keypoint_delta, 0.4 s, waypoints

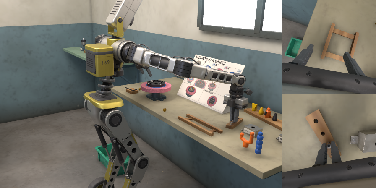R 474 583 1415, 0 100 0, 61 0 -79, 12. L 40 524 2158, 40 87 30, 60 0 -80, 82. Base. Camera 619, 0 30 95, 100 0 0

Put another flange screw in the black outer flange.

R498484503506499490493499510 L500500500
